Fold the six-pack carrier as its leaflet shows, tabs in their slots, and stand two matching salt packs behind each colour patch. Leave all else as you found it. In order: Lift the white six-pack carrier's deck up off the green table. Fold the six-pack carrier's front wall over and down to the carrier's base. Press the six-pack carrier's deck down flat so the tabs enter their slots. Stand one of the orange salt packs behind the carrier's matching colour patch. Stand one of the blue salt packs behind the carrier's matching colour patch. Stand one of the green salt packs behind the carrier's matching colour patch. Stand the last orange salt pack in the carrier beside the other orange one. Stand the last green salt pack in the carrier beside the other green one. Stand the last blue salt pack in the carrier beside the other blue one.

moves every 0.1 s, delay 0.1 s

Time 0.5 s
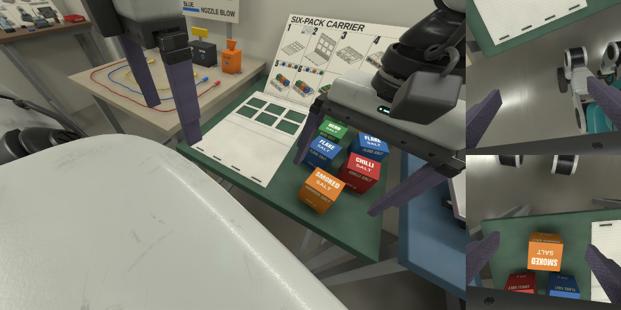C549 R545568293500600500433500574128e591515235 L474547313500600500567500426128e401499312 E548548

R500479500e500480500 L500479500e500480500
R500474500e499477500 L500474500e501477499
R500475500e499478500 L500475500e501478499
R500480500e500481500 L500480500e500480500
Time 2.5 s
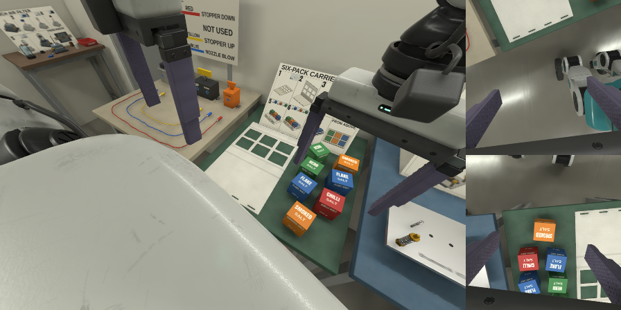C549 R545568293500600500433500574128e591515235 L474547313500600500567500426128e401499312 E548548

hold
hold
hold
hold
hold
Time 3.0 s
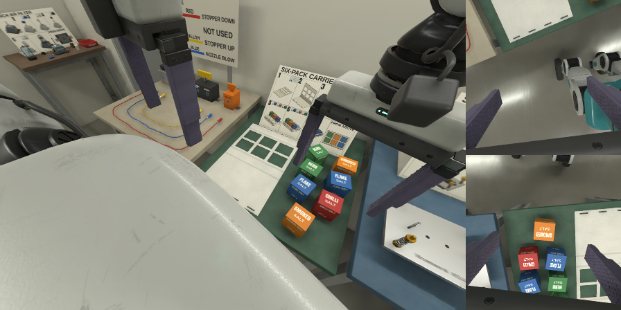C549 R545568293500600500433500574128e591514235 L474548313500600500567500426128e401499312 E548548

B500500501
B500500506
B500500514
B500500522
B500500530
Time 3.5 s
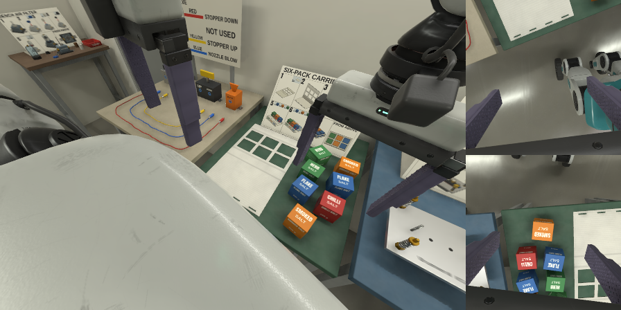C549 R545568293500600500433500574128e591514235 L474548313500600500567500426128e401498312 E548548

R499499501 B500500537
B500500543
L499500500 B500500549
B500500556
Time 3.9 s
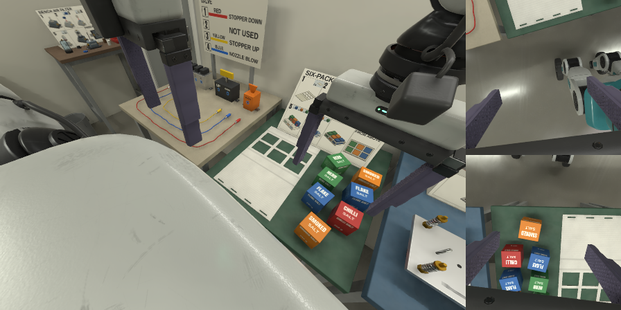C549 R545568294500600500433500574128e591514235 L474548313500600500567500426128e401499312 E548548

B500500561
B500500566
B500500570
B500500574
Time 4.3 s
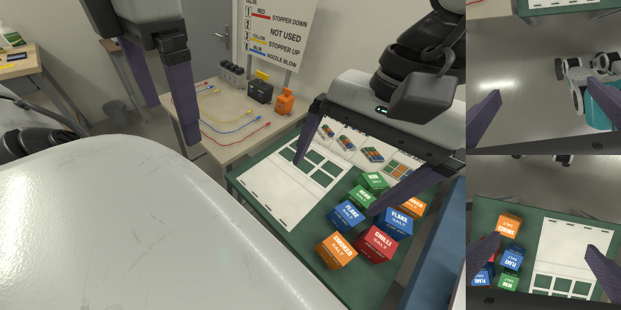C549 R545568294500600500433500574128e590514238 L474548313500600500567500426128e399499310 E548548

B500500577
R499500500 L499500500 B500500579
B500500581
B500500582
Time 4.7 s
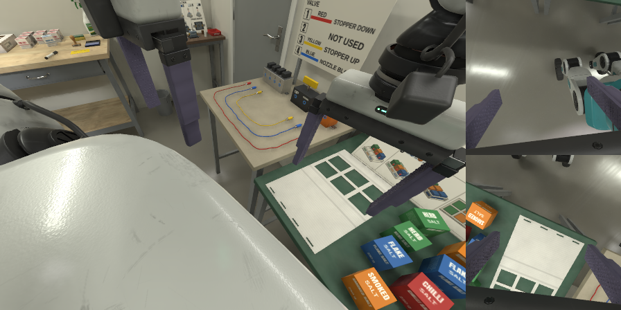C549 R545568294500600500433500574128e590514235 L474548313500600500567500426128e401499312 E548548

B500500582
B500500581
B500500579
B500500577
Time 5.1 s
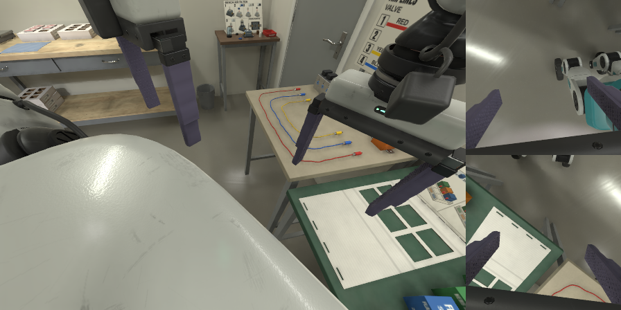C549 R545568294500600500433500574128e590514235 L474548313500600500567500426128e401499312 E548548

B500500574
B500500571
B500500567
B500500562
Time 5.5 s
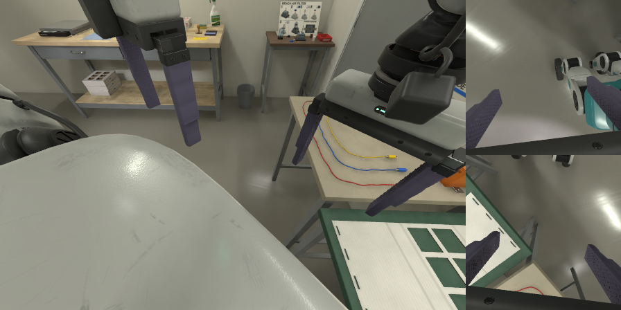C549 R545568294500600500433500574128e590514235 L474548313500600500567500426128e401499312 E548548

B500500557
R501500500 L501500500 B500500551
B500500544
B500500537
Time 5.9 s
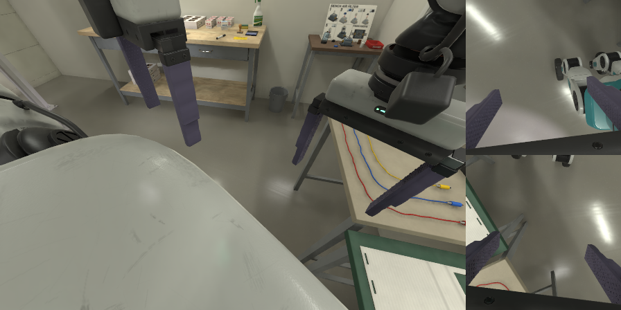C549 R545568294500600500433500574128e591514235 L474548313500600500567500426128e401499312 E548548

B500500530
R500500499 B500500523
B500500516
R501500499 L501500500 B500500508
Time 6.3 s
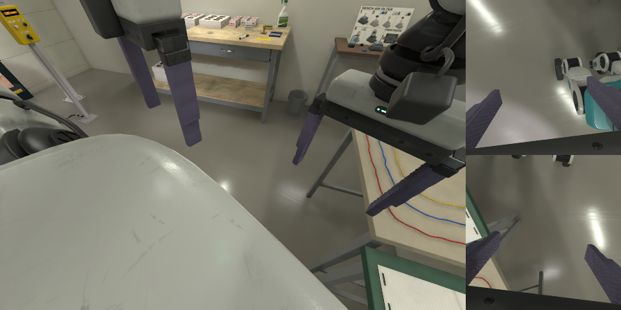C549 R545568293500600500433500574128e591514235 L474548313500600500567500426128e401499312 E548548

R501500500 B505500501
B517500496
B533500492
B545500490
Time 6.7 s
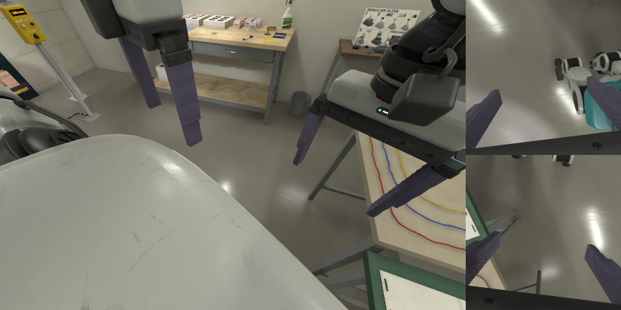C548 R546568294500600500433500574128e592514236 L474548313501600501567500426128e402499313 E548548

B552499488
B553499488
B547499490
B535500492
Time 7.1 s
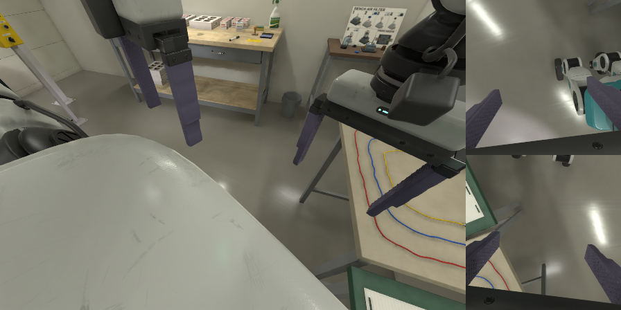C549 R545568293500600500433500574128e591514235 L474548313500600500567500426128e401499312 E548548

B520500495
B506500497
B499500492
B498500481
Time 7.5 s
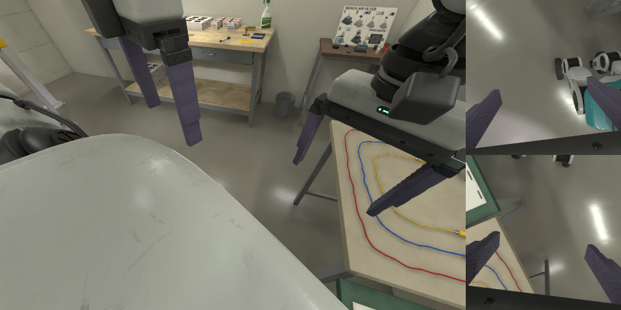C549 R545568293500600500433500574128e590514235 L474548313500600500567500426128e401498312 E548548

L501500500 B499500469
R502501500 B500500458
L501500500 B501500449
B501500442
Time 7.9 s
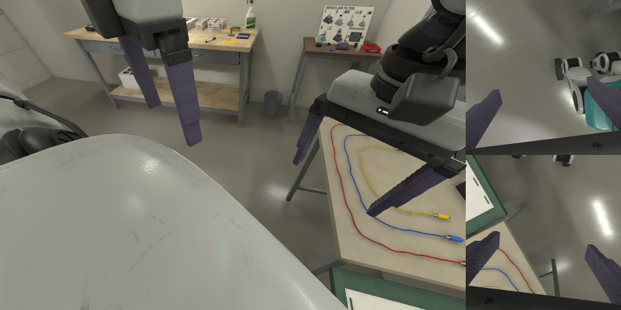C549 R546568293500600500433500574128e591514235 L474548313500600500567500426128e401498312 E548548

L501500500 B500500436
R501500500 B500500430
B500500425
B500500423
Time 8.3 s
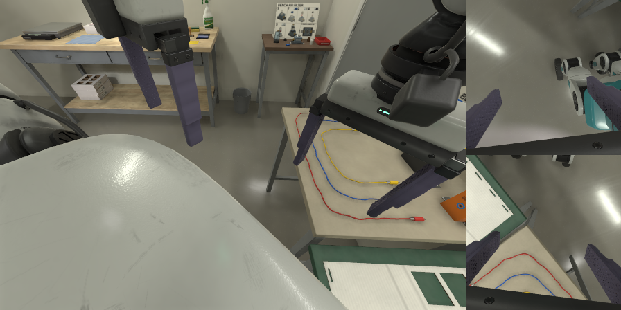C549 R546568293500600500433500574128e591514235 L475548313500600500567500426128e402498312 E548548

B500500422
L500500500 B500500423
B500500426
B500500430
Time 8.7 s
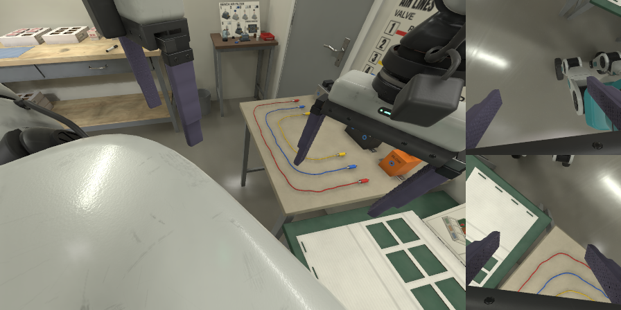C549 R546568293500600500433500574128e591514235 L475548313500600500567500426128e402498312 E548548

B500500435
B500500441
B500500449
B500500459
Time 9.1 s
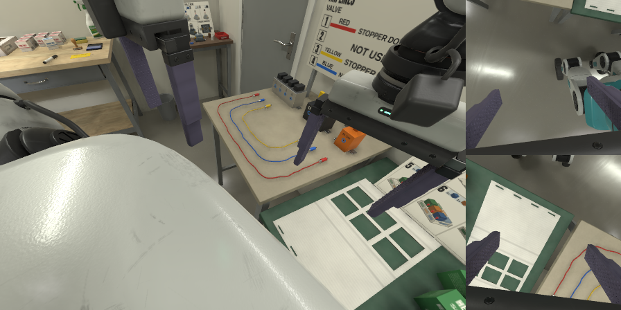C549 R546568293500600500433500574128e591514235 L475548313500600500567500426128e402498312 E548548

R499500500 L499500500 B500500469
B500500479
B500500490
R499500501 L499500500
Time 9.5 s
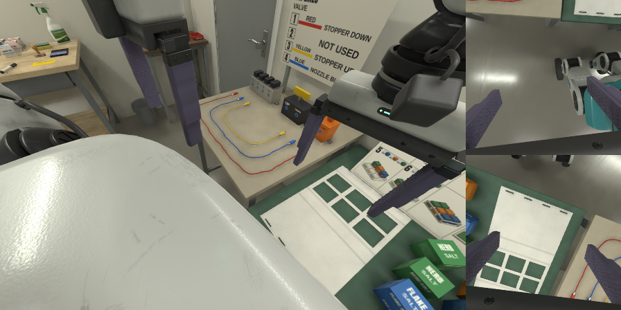C549 R546568293500600500433500574128e591514235 L474548313500600500567500426128e401498312 E548548

hold
hold
hold
hold
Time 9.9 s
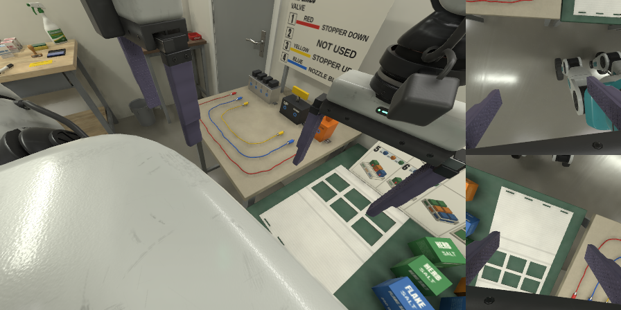C549 R545568293500600500433500574128e591514235 L474548313500600500567500426128e401499312 E548548

E490501
E466502
E433504
E401506
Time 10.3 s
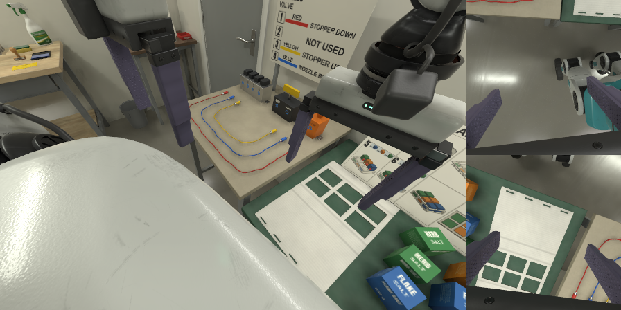C549 R540568297500600500427500569128e590514242 L468548310500600500573500431128e395498304 E543549

E376507
E361508
E359508
E370508
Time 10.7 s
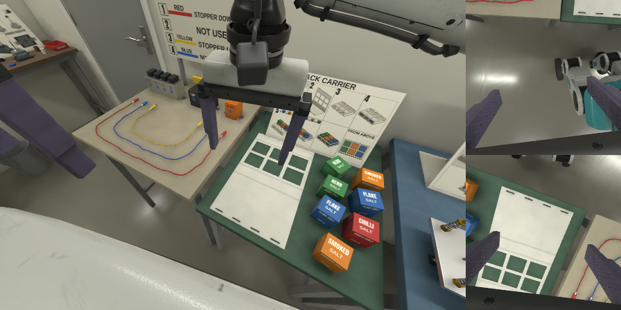C551 R502567308500600500402500522128e573514287 L433547283500600500598500478128e373498241 E513550

E393506
E426504
hold
hold
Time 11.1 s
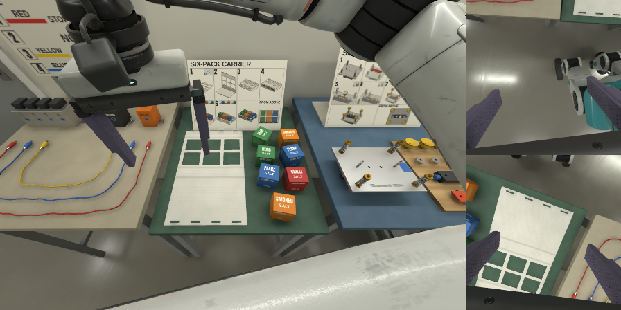C552 R469567302500600500402500478128e542513313 L417547249500600500597500522128e382497185 E487552

hold
hold
hold
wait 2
R499501506499509502460 L492506500
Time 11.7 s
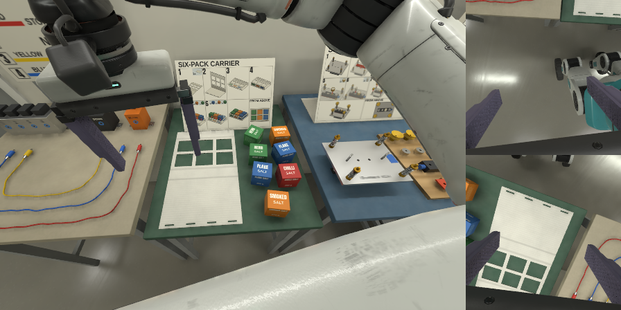C552 R466567301500600500403500474128e539513315 L417547246500600500597500526128e384497181 E485552

R497502513498519504460 L483513501501501500500
R496504520496528505460 L476519502502502500500e484532498
R497506524494535505460 L471524504502502501500e489530493
R499507525492538505460 L472528507502502501500e493526494
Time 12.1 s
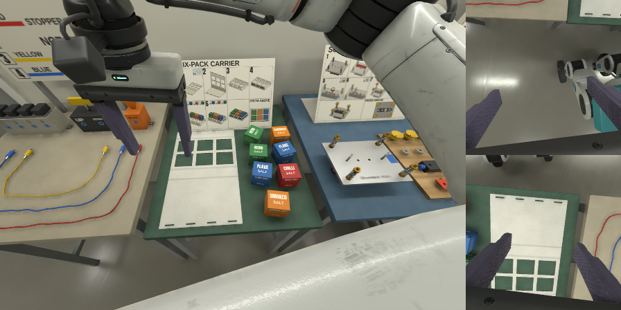C552 R465568307494600497400494508088e543515316 L409553247500600502597499524128e379507181 E485552

R500507524492538505460 L475530511502502501500e494522497
R501508524491538504460 L482531518502502501500e493515505
R503508523489538503472 L491531523502502501500
R505509522488537502500 L501528528502502501500e482524530
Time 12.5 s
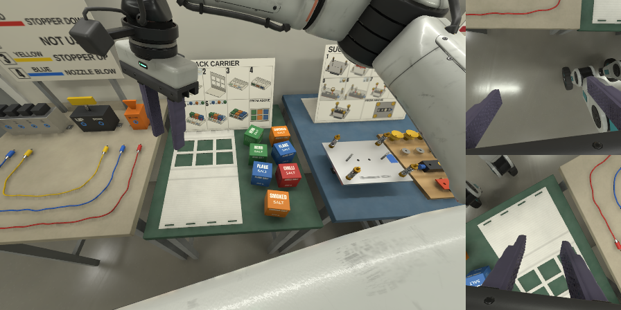C552 R465571317484598491418492556052e550518318 L400565252500600505598499521128e376516180 E485552

R505509520488536501500 L509524530502502501500e475550549
R504509515488530501500 L512519526502501501500e479570559
R504508512490524501500 L512514522502501501500e490562553
R505506510491522500500 L513510520502501501500e498538542
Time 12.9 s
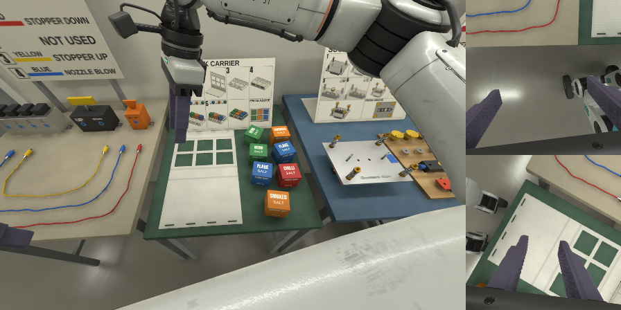C552 R468575326474595482462507592045e557523320 L403576265500600508598499518128e367536199 E485552

R506507511488526499500 L516512523502501500500e502525538
R508510514485531499500 L520515528502502500500e503517538
R509511514482534499500 L522516532502502500500e504511537
R510510513481534498500 L523516532502502500500e505506534
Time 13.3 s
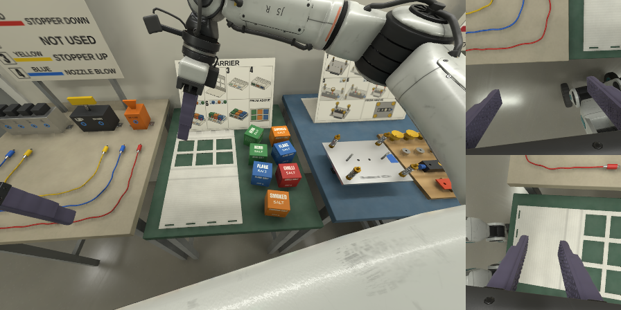C552 R471579331467591476504526596045e562527320 L411582276499599510599499516128e367550218 E485552

R509509512480533498500 L523517531503502500500e506503530
R509510511479533497500 L522517531503502500500e507501529
R510509511478532497500 L522516531503502500500e507500527
R511508510477531497500 L522516532503502500500e508497527
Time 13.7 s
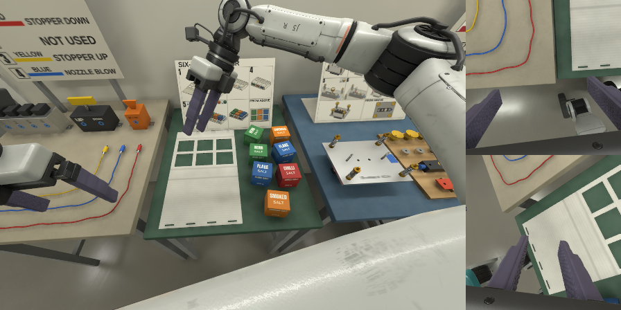C552 R475584336456584468549553569045e569532320 L421589290499599513599500513128e370552233 E485552

R510507509476531497500 L521517532503502500500e511499528
R510506509475530496500 L521517531502502500500
R510505509474529496500 L522516531502502500500
R511503509473528497500 L522517531503502500500
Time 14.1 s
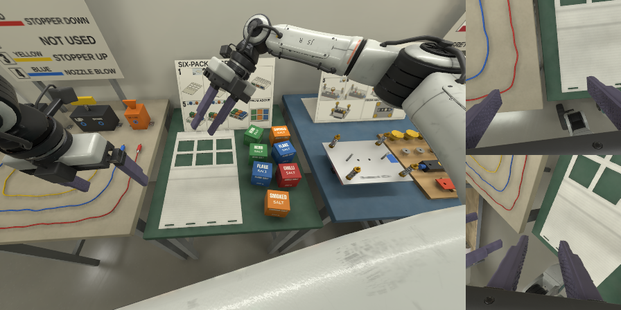C552 R479586340443573462574566516045e576537319 L430596304498599516599500510128e375552246 E485552

R512502509472527497500 L522517532503502500500
R511501510472526497500 L522517532503502500500
R511500511471525497500 L522517531503502500500
R512499511470525497500 L522517530502502500500
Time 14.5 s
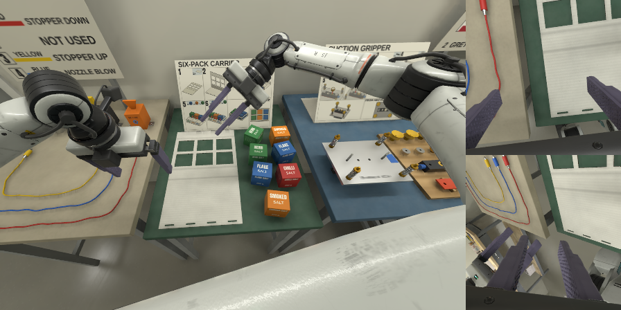C552 R484587345430559460571557458045e583542317 L440604318498598519600501507128e384557258 E485552

R513497511469524498500 L522517531
R514496513468523499500 L522518530
R514494515468522500500 L522519529
R515493515467520501500e513504493 L522521528
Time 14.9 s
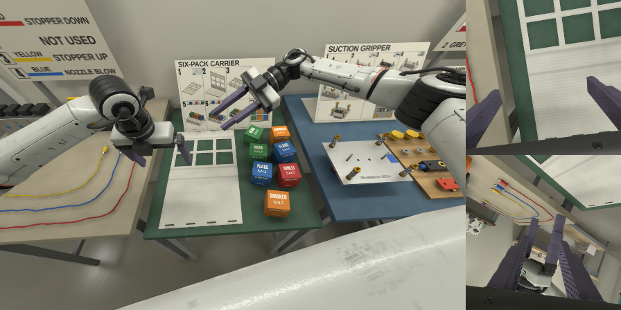C552 R490586350417542464548523415045e589546315 L450612331498598520600501506128e395560268 E485552

R517491517466519502500e512505493 L522522527
R519490519466519502500 L522523526
R521490520466518503500 L522525525
R522489521466517505500 L522525524
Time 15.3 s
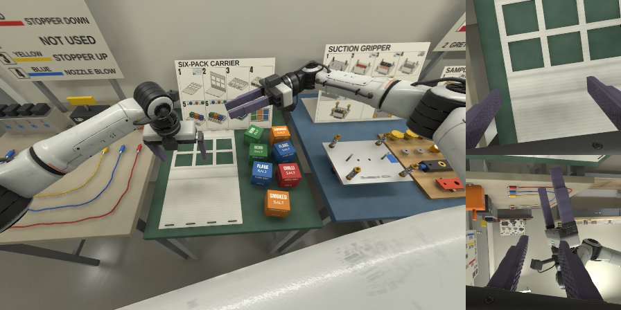C552 R498582358406523474520476405045e595549311 L460622343498598520600501506128e407562276 E485552

R523489521467515506500 L521525522
R522489520470513507500 L519523519
R519491517476511506500 L515519515
R515493513482508505500 L510515511
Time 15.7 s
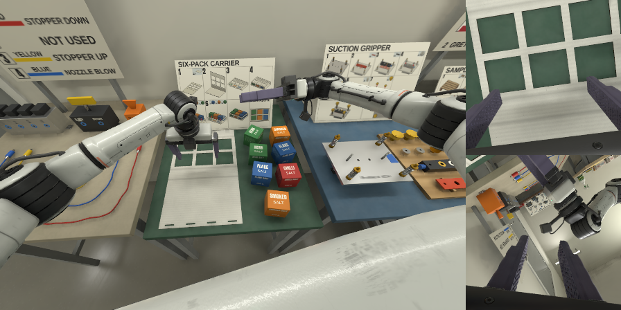C552 R508577367401505489505435424045e601552308 L469632352498598520600501506128e420565281 E485552

R509496507490504503500 L506509506
R503498503
hold
R499500500500500500500
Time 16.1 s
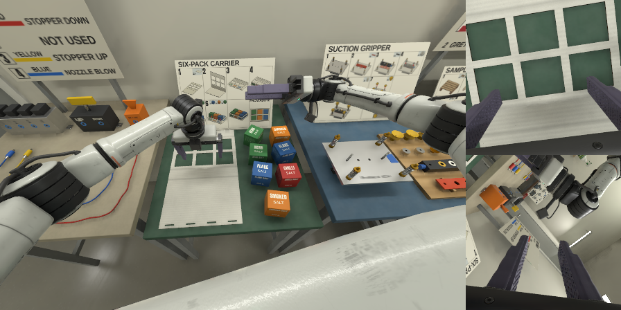C552 R511575370400500494504426433045e603553306 L471635355498598520600501506128e426565282 E485552

hold
L500507501
L500517503
L501521504
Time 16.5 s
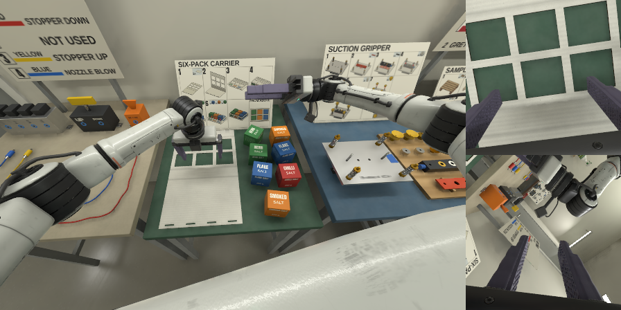C552 R511575370400500494504426433045e603553306 L471637355498598520600500506128e426566282 E485552

L500519504
L500515503
L500510502
L500505502
